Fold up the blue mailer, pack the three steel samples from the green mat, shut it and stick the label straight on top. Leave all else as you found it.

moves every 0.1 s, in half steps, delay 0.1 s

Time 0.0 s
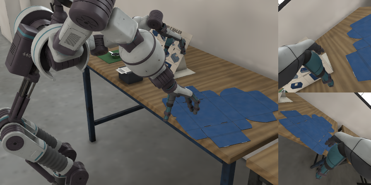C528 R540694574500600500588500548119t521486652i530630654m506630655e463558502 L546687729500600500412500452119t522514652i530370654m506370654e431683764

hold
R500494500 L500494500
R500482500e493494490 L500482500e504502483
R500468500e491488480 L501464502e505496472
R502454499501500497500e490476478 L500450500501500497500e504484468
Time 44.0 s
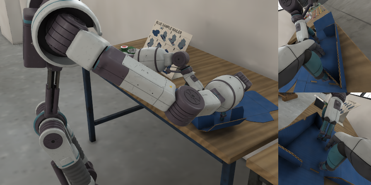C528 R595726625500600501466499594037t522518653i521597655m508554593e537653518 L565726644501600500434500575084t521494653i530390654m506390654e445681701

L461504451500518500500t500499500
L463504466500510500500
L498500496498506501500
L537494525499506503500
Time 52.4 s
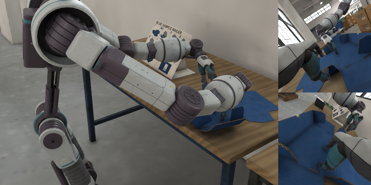C528 R595726624501600501465499594037t522519653i521597655m508554593e537653518 L592710676519585451471552580031t523476637i523404641m508446593e474665696

L526506449503492503500t500501502e494516485
Ri499503500 L526526449514484507500t499501501
L527534458519478509500t499501501
L526538465520474511500t499501501
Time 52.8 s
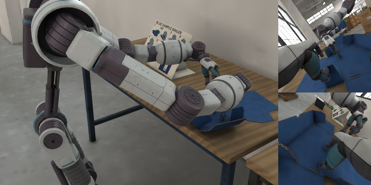C528 R595726624501600501465499594037t523519653i521598655m508554593e537653518 L597710666520586453466551579032t523478639i523404641m508446593e473668693

L526540469518470512500t500501500
Rt501503500 L524540474518468512500
Ri500502500 L522542480516468511500t501501500
L521544482513468510500t501501500
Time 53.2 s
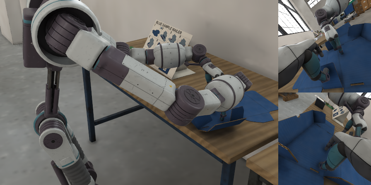C528 R595726624501600501465499594037t522519653i521598655m508554593e537653518 L601718659520593470446536576033t522479639i523404641m508446593e469672691

L520546485513468510500t501501500
Rt501503501 L519546488510472509500
L515546489507478506500
Ri499502501 L511542491503486503500
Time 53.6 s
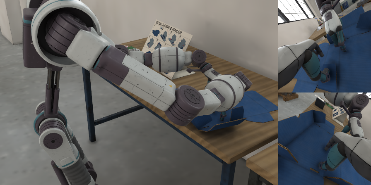C528 R595726625501600501465500594037t523519653i522598654m508554593e537653518 L604726657518597483428525565034t523480639i523404641m508446593e467675690

L507538495503492501500
L500516500497502499500
L493482505493514494500
Rt502504500 L486454513490520491500t503504503
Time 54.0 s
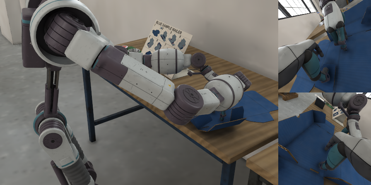C528 R595726625501600501466500594037t522518654i521597655m508554593e537653519 L604728656518597486424523561032t521478637i523404641m508446593e467676689

L476432521490524491500
Rt501503499 L462436527493528494500
L452448534497534497500t500499500
L443464540498536501500t499499499
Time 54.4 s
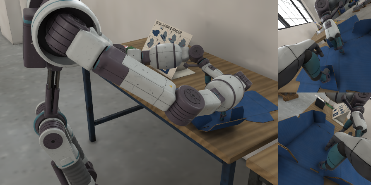C528 R595726625501600501465500594036t522519654i521597655m508554593e537653518 L599716658521595478437530571036t524481640i523404641m508446593e463675695

L439474546502534504500t499499499
L437490556505528507500e479474548
Ri500502500 L436504563509524507500
L434518570512520508500
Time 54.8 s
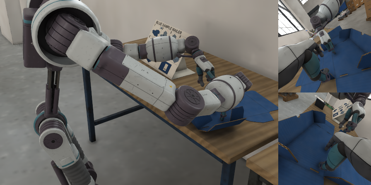C528 R595726624501600501465499594037t522519653i521597655m508554593e537653518 L585710667515596476454528584034t523480639i523404641m508446593e459671704

L434530570513518510500
Rt501503501 L440536572513512510500
L448540571513510510500
L455548567510506509500
